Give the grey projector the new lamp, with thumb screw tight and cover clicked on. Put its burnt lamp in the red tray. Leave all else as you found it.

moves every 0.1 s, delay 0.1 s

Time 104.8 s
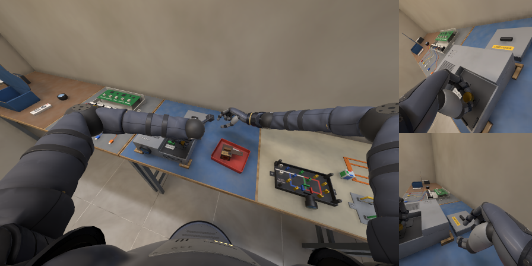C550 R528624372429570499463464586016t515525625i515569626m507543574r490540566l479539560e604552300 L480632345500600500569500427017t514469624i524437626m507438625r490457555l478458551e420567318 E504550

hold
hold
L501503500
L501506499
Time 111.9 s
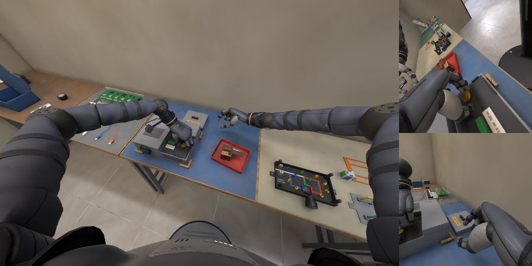C550 R528624372429570499463464586016t515525625i515569626m507543574r490540566l479539560e604552300 L480638346499600500406499534030t515476624i524430625m506430625r490461563l479461557e404565311 E504550

L501498499501463499500r500500502
L501499500500467500500l500500501e491474496
L501500500500471499500
L501499500500476499500r500499501e504473503
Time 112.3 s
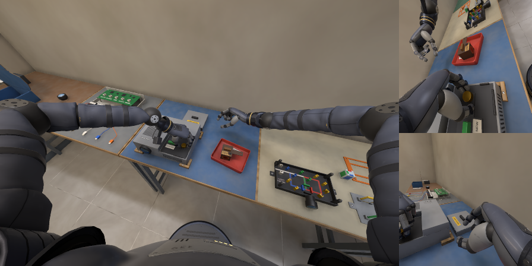C550 R528624372429570499463464586016t515525625i515569626m507543574r490540566l479539560e604552300 L480637346499600500402499478030t515476624i524430625m507430625r490461565l478461559e395555307 E504550

L500499499500479500500
L500499499500481500500
L501500499499481500500
L500501500499478500500
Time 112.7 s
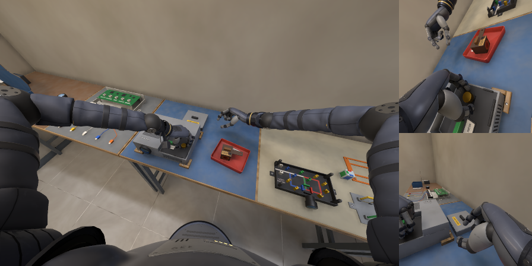C550 R528624372429570499463464586016t515525625i515569626m507543574r490540566l479539560e604552300 L480637345500600500414500450030t515476624i524430625m507430625r490460566l478461559e396547308 E504550

L499501500500469500500
L499500501501461500500e499530497
L500499501501455500500
L502499501501450500500e521524512
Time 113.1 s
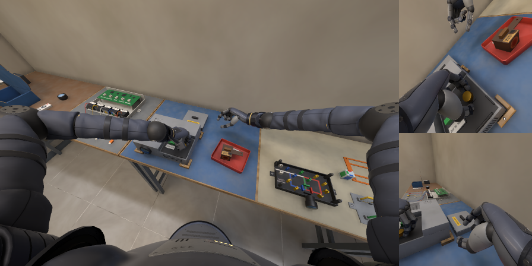C550 R528624372429570499463464586016t515525625i515569626m507543574r490540566l479539560e604552300 L480638345500600499449499414030t515476624i524430625m507430625r490460566l478461559e394559306 E504550

L501500501500447500500
L501500501500445500500e540520520
L500500500500445501500
L501500499500446501500e546521515
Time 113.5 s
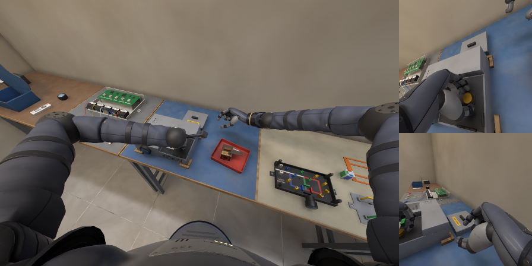C550 R528624372429570499463464586016t515525625i515569626m507543574r490540566l479539560e604552300 L480637346501600500526500404030t515476624i524430625m507430625r490460566l478461559e405569312 E504550

L501501498499458501500
L501500499499480501500
L500500499499495501500
L499500499
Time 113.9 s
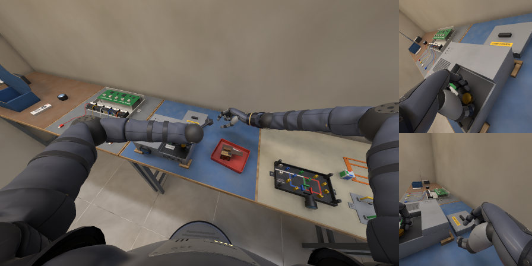C550 R528624372429570499463464586016t515525625i515569626m507543574r490540566l479539560e604552300 L480638346501600500568500427030t515476624i524430625m507430625r490460566l478461559e418576315 E504550

hold
Lt500496500i500505500m500505500
hold
Lt500496500i500505500m500505500
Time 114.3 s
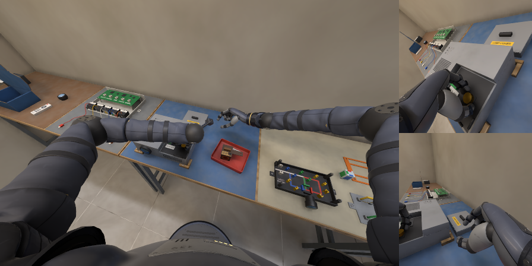C550 R528624372429570499463464586016t515525625i515569626m507543574r490540566l479539560e604552300 L480638346500600500568500427026t515474624i524433625m507433625r490460566l478461559e419576316 E504550

Lt500499500i500505500m500505500
Li499500500m500501500
Lt501494499i499502499m499501499r500500499l501500499
Lt501488497i499504498m499503498r500500497l501500497
Lt501485496i499506498m499505498
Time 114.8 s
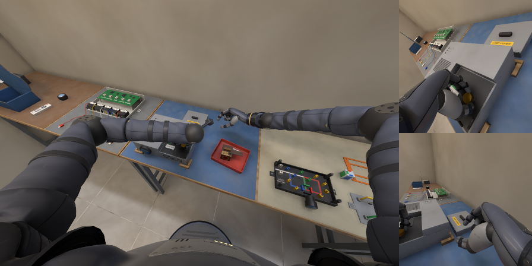C550 R528624372429570499463464586016t515525625i515569626m507543574r490540566l479539560e604552300 L480638346500600500568500427021t515473624i523437625m506437625r490460566l479461559e419576316 E504550

L500500500501512500500r500500497l501500497
L499500501501534500500t501486496i499507498m500506498r500500497l501499497e474484495
L499500501500549500500
L499500501500554500500r500500497l500500498
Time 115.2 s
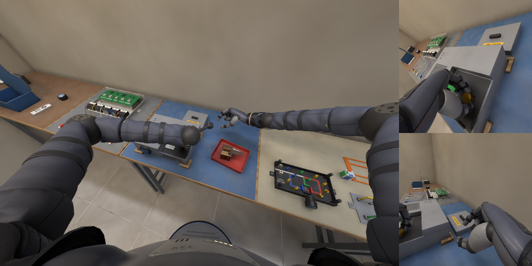C550 R528624372429570499463464586016t515525625i515569626m507543574r490540566l479539560e604552300 L480638346500600500549500413017t515471624i523438625m505439624r490460562l479461555e414573315 E504550

L499500501500555500500r500500497l500500498e458479481
L499500500500555500500l500500498
L499500500499552500500e473476485
L499500500499547499500m500504498r500499498l500499499
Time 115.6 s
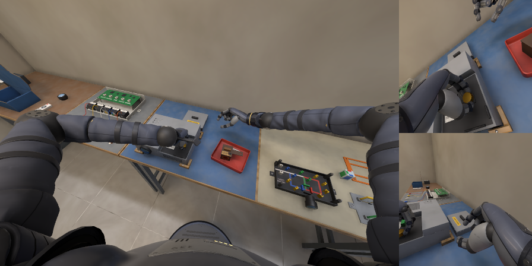C550 R528624372429570499463464586016t515525625i515569626m507543574r490540566l479539560e604552300 L480638346499600500470500405017t516471624i523438625m506439624r490460559l479460553e397564308 E504550

L499501499500542499500e497470500
L499500500500533499500
L500500500500524499500m500505498r499499499l500499499
L500500500500520499500
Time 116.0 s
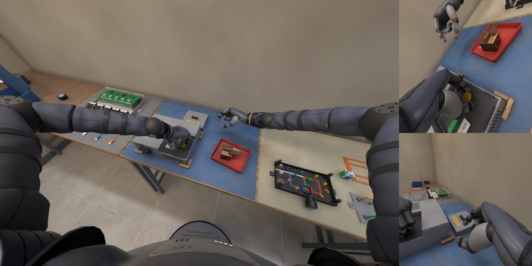C550 R528624372429570499463464586016t515525625i515569626m507543574r490540566l479539560e604552300 L480638345499600500423499436017t516470624i523437625m506438624r491459557l479459552e395551307 E504550

L499500501500518500500e510486506
L499500501500518501500r500498499e501505501
L500500501500519500500
L500500501500525500500e490537493
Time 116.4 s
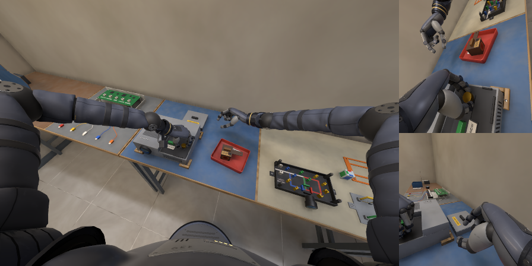C550 R528624372429570499463464586016t515525625i515569626m507543574r490540566l479539560e604552300 L480638346500600500408500462017t516470624i523437625m506438624r490458556l478459551e397546309 E504550

L499500500500531500500e496546495
L499500500500534500500t498487496e504538499
L499500500500541500500
L499500500500549500500
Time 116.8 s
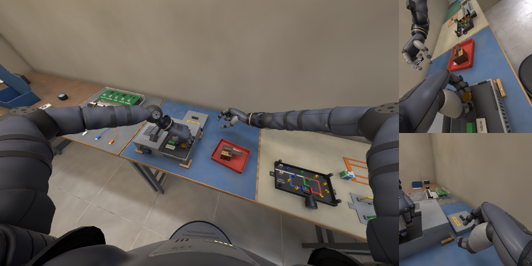C550 R528624372429570499463464586016t515525625i515569626m507543574r490540566l479539560e604552300 L480638346500600500400500508017t516469624i523437625m506438624r490457556l478458551e397562307 E504550

L500500501500554500500e542510522
L500500501500555501500
L500500500500555501500e550500521
L499500500500555501500e548495517
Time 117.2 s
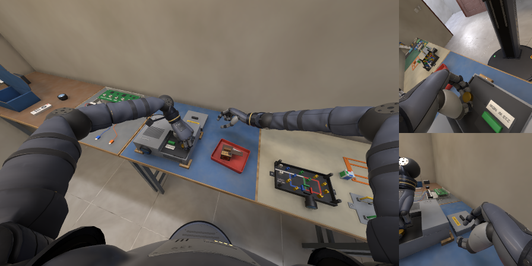C550 R528624372429570499463464586016t515525625i515569626m507543574r490540566l479539560e604552300 L480638346501600500435500576017t515469624i524437625m506438624r490457556l478458551e413568315 E504550

L499500500500555501500e547491514
L499500500500555501500
L499500500501555501500e534492507
L499500500501554500500t501488497i499508498m500507498
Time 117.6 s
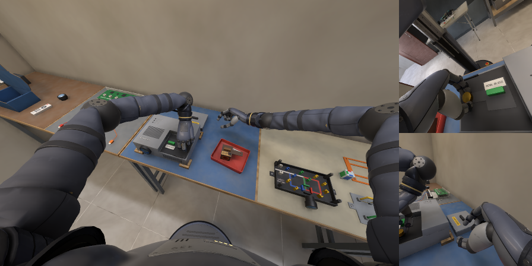C550 R528624372429570499463464586016t515525625i515569626m507543574r490540566l479539560e604552300 L480638345501600500512500599017t514470623i523437625m506438624r490457556l478458551e432565321 E504550

L499500500500538500500
L499500500500515501500
L499500501500503501500
L500500501500500500500
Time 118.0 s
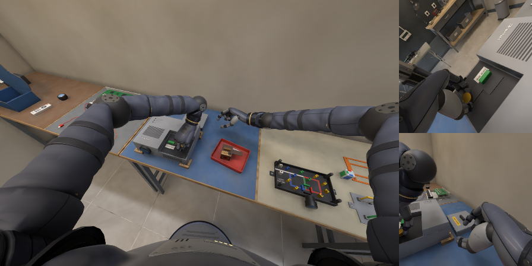C550 R528624372429570499463464586016t515525625i515569626m507543574r490540566l479539560e604552300 L480637346500600500562500578017t514471624i524438625m506438625r490457556l478458551e439562323 E504550

L500500500500500500500t502486496i499506498m500505498
hold
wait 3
L499500500500498500500t501493498i499503499m500503499
L499500501500494500500t500499500i500501500m500501500
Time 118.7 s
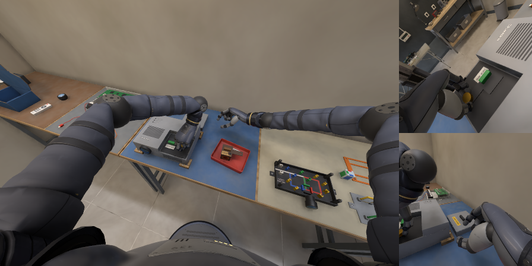C550 R528624372429570499463464586016t515525625i515569626m507543574r490540566l479539560e604552300 L480637346500600500563500578017t514470624i524438625m506438625r490457556l478458551e439562323 E504550

L499500501500476499500t500501500i500498500m500498500
L500500500501456499500t501503500i500497500m500497500e482508498
L499501500500447500500t501504500i500496500m500497500
L499501500500445500500m500497500e465506493
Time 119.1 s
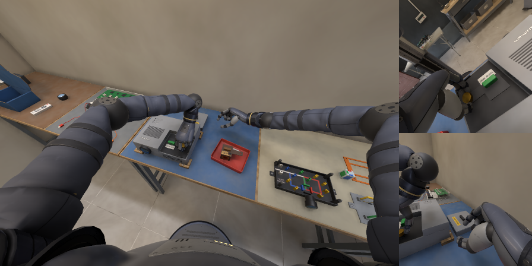C550 R528624372429570499463464586016t515525625i515569626m507543574r490540566l479539560e604552300 L480637346500600500531500595021t513472624i524436625m506435625r490457556l478458551e435565322 E504550

L500500500500445499500i500498500
L501499500500446499500e454502486
L500499499500446499500i500499500m500499500r500502502l500501501
L499499499500446500500t501500500i500498500m500498500r500501504l500501503e451497479
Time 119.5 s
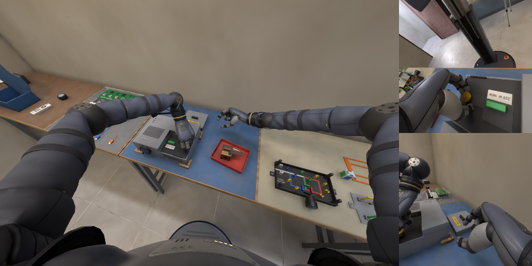C550 R528624372429570499463464586016t515525625i515569626m507543574r490540566l479539560e604552300 L480638346499600500451500587027t514475624i524433625m506433625r490457556l478458551e418567318 E504550

L499500499500446500500r500503505l501502506
L500500500501447499500r500501506l500500504e461491479
L501499499501455499500l500500502e472482485
L501499499501464499500r500500504l500500502
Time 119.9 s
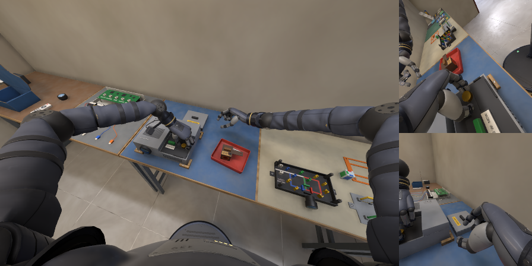C550 R528624372429570499463464586016t515525625i515569626m507543574r490540566l479539560e604552300 L480638346499600499406499533029t515475624i524431625m506431625r490459560l478460555e399565309 E504550

L501500499501468500500r500500502e491478496
L501500499500471500500r500500502
L500499500500474499500l500500502e500476502
L500500499500477499500r500500501
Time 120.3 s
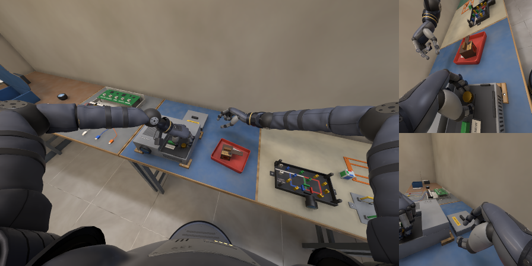C550 R528624372429570499463464586016t515525625i515569626m507543574r490540566l479539560e604552300 L480637346499600500404499474029t515475624i524431625m506431625r490460565l478460558e394555306 E504550

L501500498500478500500
L500500499500477500500l501501501
L500500501500472500500
L500500501500465500500e499526497
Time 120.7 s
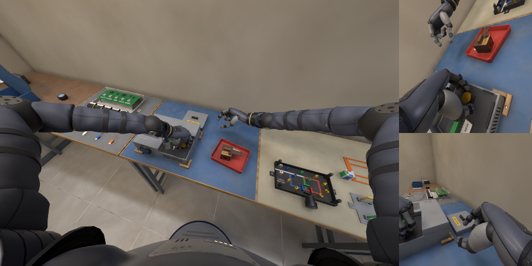C550 R528624372429570499463464586016t515525625i515569626m507543574r490540566l479539560e604552300 L480638345500600500418500442029t515475624i524431625m506431625r490460566l478461559e393554306 E504550

L500499501500459500500
L501499501500453500500e516522509
L501500501501448500500
L501500501501446500500e537521519
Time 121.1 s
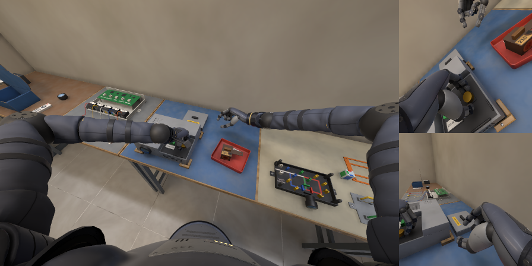C550 R528624372429570499463464586016t515525625i515569626m507543574r490540566l479539560e604552300 L480638346500600499466499406029t515475624i524431625m506431625r490460566l479461560e396564306 E504550

L500500500500445501500
L500500500499445501500
L501500499499450501500e542520512
L501500499500469501500
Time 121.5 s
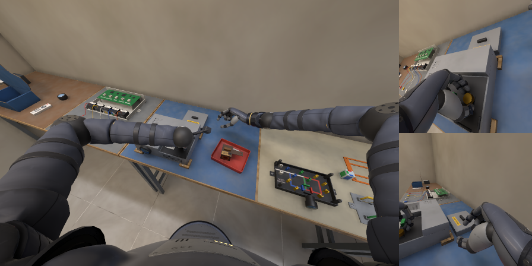C550 R528624372429570499463464586016t515525625i515569626m507543574r490540566l479539560e604552300 L480637346501600500546500411029t515475624i524431625m506431625r490460566l479461560e412574313 E504550

L500500499500489501500
hold
hold
Lt500497500i500503500m501504500
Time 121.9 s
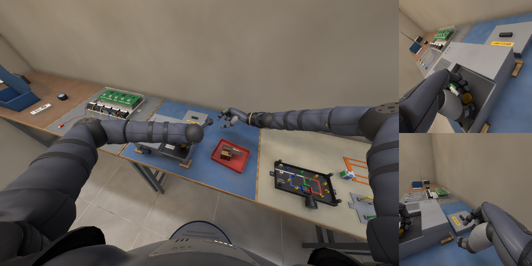C550 R528624372429570499463464586016t515525625i515569626m507543574r490540566l479539560e604552300 L480637346500600500569500427029t515475624i524431625m506431625r490460566l479461560e419577315 E504550

Lt500496500i500504500m501505500
Li500504500
Lt500501500i500504500m500505500
L500500500i500504500m500504500
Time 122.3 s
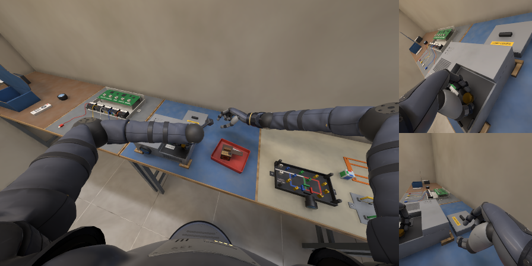C550 R528624372429570499463464586016t515525625i515569626m507543574r490540566l479539560e604552300 L480638346500600500568500427023t514473624i524435625m507435625r490460566l479461560e419577315 E504550

Lt501500500i500499500m499500500
Lt501493499i500501500m500501499l500500499
Lt501488498i499503499m500504498r500500497l500500497
L500500500500503500500t501487497i499505499m500505498l501500497
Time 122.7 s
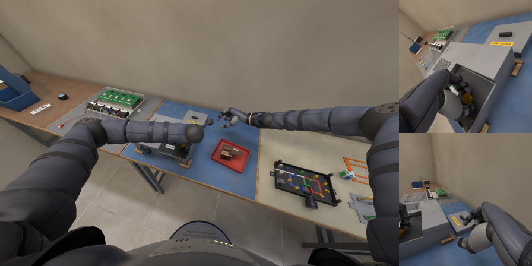C550 R528624372429570499463464586016t515525625i515569626m507543574r490540566l479539560e604552300 L480638346500600500568500427022t515473624i524436625m506437625r490460566l479461560e419577315 E504550

L499500501500523500500r500500497
L499500501500544500500t501488497i500505499m499506498r500500497l501499497e465481492
L499500501500553500500t501487496i500506498
L499500500500555500500t501485496m500506498r500500497l500500498e457477483
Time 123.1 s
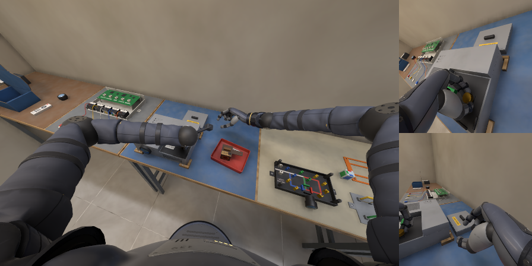C550 R528624372429570499463464586016t515525625i515569626m507543574r490540566l479539560e604552300 L480638346500600500540500408018t515471624i523438625m506438625r490460562l479461556e411573314 E504550

L499500500500555500500i499506498r500500497l500500498
L499500500500554499500m500506498l500500498e467476482
L499500500500549499500r500499498l500499498
L500501500500544500500e491470497
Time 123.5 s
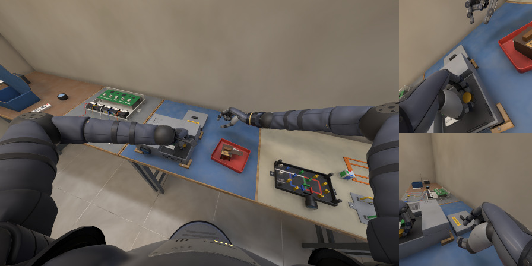C550 R528624372429570499463464586016t515525625i515569626m507543574r490540566l479539560e604552300 L480638346499600500470499405017t516471624i524438625m506439625r491460559l479461554e395563306 E504550

L500501500500538500500
L499500500499529499500t499486496r499499499l500499499
L499500500499522499500e512473508
L499500500500519500500
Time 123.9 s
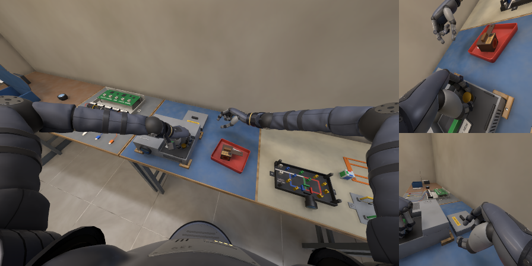C550 R528624372429570499463464586016t515525625i515569626m507543574r490540566l479539560e604552300 L480638345500600500417499444017t516470624i524438625m506438625r490459558l479459552e395551307 E504550

L499500501501518500500m500507497r500499499l500499499e503496502
L499500501500518500500
Re500500501 L499500501500523500500e492530495
L499501501500529500500
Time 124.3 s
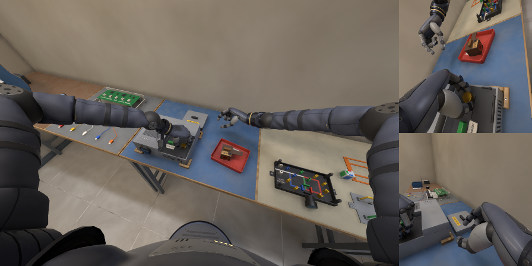C550 R528624372429570499463464586016t515525625i515569626m507543574r490540566l479539560e604552300 L480638346500600500406500465017t516470624i524437625m506439625r490458557l478458551e396548308 E504550

L499500500500533500500
L499500500500538500500
L499500500499546500500e525517514
L499500500499552500500
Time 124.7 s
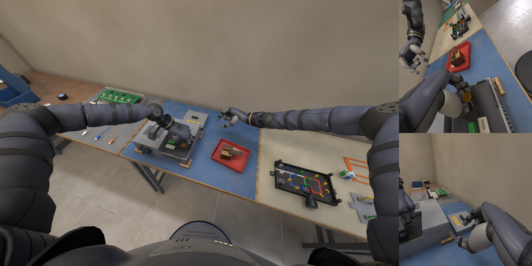C550 R528624372429570499463464586016t515525625i515569626m507543574r490540566l479539560e604552300 L480637346500600501400500510017t516470624i524437625m506438625r490458556l478458551e398560309 E504550

L499500500500555500500e544509521
L499500500500556501500
L499500500500555501500e550501518
L499500500500555501500
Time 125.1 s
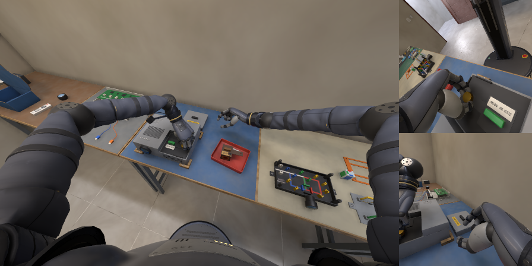C550 R528624372429570499463464586016t515525625i515569626m507543574r490540566l479539560e604552300 L480638346501600500436500577017t516470624i524437625m506438625r490458556l478458551e416565317 E504550

L499500500500555501500e543496510
L499500500500555501500
L499500500500555501500e529492504
L499500500500546500500
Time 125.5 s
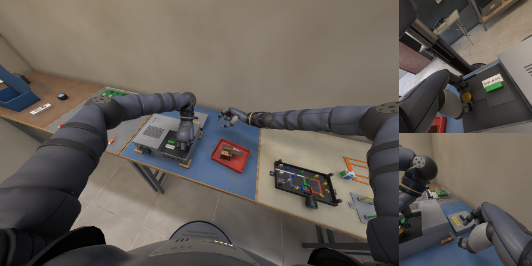C550 R528624372429570499463464586016t515525625i515569626m507543574r490540566l479539560e604552300 L480637346500600500525500597017t515470624i524437625m506438625r490458556l478458551e434563322 E504550

L499500500500524500500
hold
L499500501500501500500
hold
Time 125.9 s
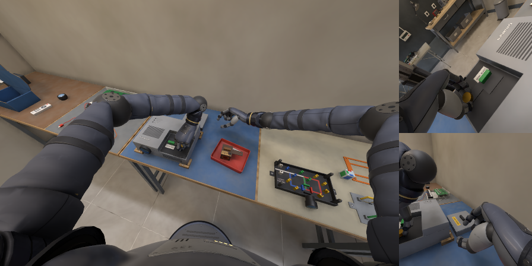C550 R528624372429570499463464586016t515525625i515569626m507543574r490540566l479539560e604552300 L480637346500600500562500578017t515470624i524438625m506438625r490458556l478458551e439561323 E504550

L499500500
hold
hold
L499500500500498500500t500492498i499504499m500505498
L499500500500493500500t500499500i500501500m500501500
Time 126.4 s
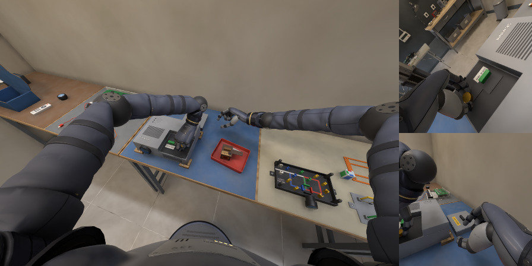C550 R528624372429570499463464586016t515525625i515569626m507543574r490540566l479539560e604552300 L480637346500600500563500577017t514470624i524438625m506438625r490458556l478458551e439561323 E504550

L499500500500475500500t500501500i500499500m500499500e491502498
L499500501501455500500t500502500i500497500m500497500
L500501501500446499500t501503500i500496500m500497500e473507496
L500501500500445499500t501504500i500495500m500497500
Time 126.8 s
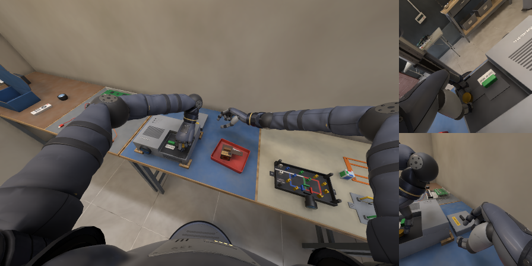C550 R528624372429570499463464586016t515525625i515569626m507543574r490540566l479539560e604552300 L480638346499600501532500595021t513472624i524436625m506435626r490458556l478458551e436563322 E504550

L500499500500445500500i500497500m500497500
L500499499500445499500t500501500m500498499e454501488
L500500499500445499500r500500501l500500501
L500499499500445499500i500499500m500499500r500500503l500502504e451496480
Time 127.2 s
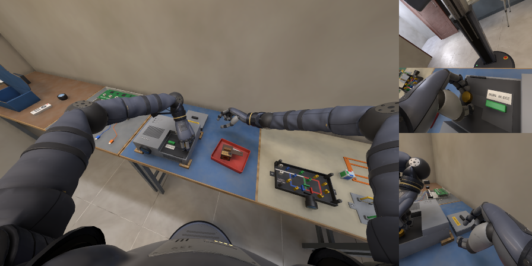C550 R528624372429570499463464586016t515525625i515569626m507543574r490540566l479539560e604552300 L480638346499600500451499587029t514476624i524432625m506432625r490458556l478458551e419565318 E504550

L500499499500445499500t501500500r500501503l500501503
L501499500501447499500r500502507l500501504e462488480
L501499499501456499500
L501499499501464499500l501502504e483477491
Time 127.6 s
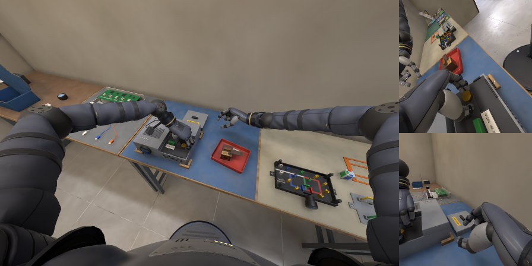C550 R528624372429570499463464586016t515525625i515569626m507543574r490540566l479539560e604552300 L480638346499600500406499533029t515475624i524431625m506431625r490459559l478459554e400562310 E504550

L501500500500468499500r500500502
L501499500500471499500r500500502l501501503e501470501
L500499499500476500500e503473502
L500500498500479500500e502486501
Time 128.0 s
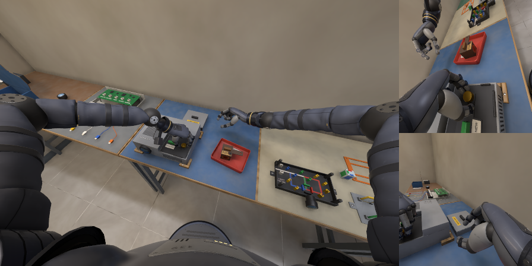C550 R528624372429570499463464586016t515525625i515569626m507543574r490540566l479539560e604552300 L480638346500600500403500474029t515475624i524431625m506431625r490460565l479461558e396550308 E504550

L500501498499479500500
L500500500500479500500
L500500501500477500500
L500500501500469500500
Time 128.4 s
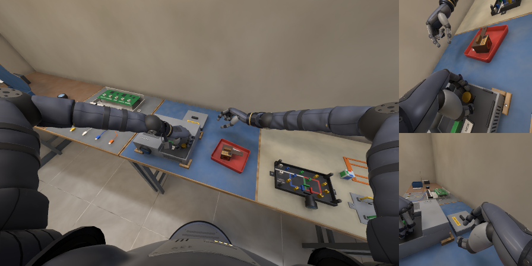C550 R528624372429570499463464586016t515525625i515569626m507543574r490540566l479539560e604552300 L480638345499600500416499446029t515475624i524431625m506431625r490460566l479461559e395550307 E504550

L500499501501462500500
L500499501501456500500e509526504
L501499501500451500500
L501500501500447500500e531522517
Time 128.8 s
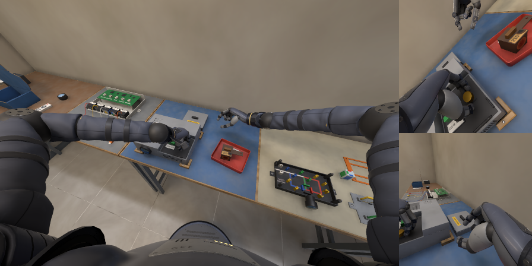C550 R528624372429570499463464586016t515525625i515569626m507543574r490540566l479539560e604552300 L480638346500600500457500410029t515475624i524431625m506431625r490460566l479461559e395562306 E504550

L501500500500445500500
L501500500500445501500e545520519
L501501499500446501500
L501500499500458501500
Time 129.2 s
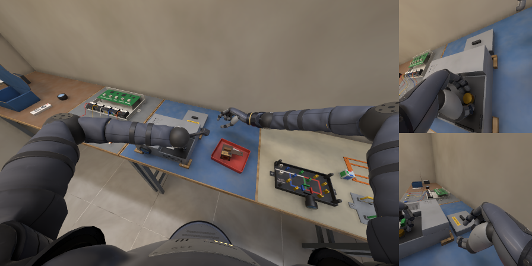C550 R528624372429570499463464586016t515525625i515569626m507543574r490540566l479539560e604552300 L480638346501600500536499407029t515475624i524431625m506431625r490460566l479461559e410571313 E504550

L500501498499480501500
L500501499499495501500
hold
hold
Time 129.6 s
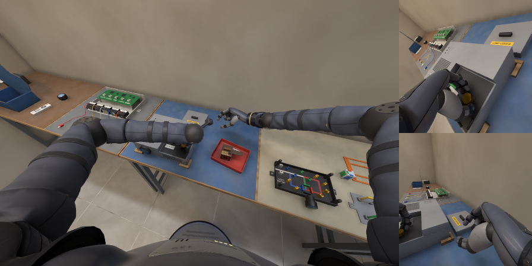C550 R528624372429570499463464586016t515525625i515569626m507543574r490540566l479539560e604552300 L480638346500600500569500427029t515475624i524431625m506431625r490460566l479461559e419577315 E504550

Lt500495500i500504500m500505500
hold
Lt500495500i500504500m500505500
Lt500501500i500504500m500505500
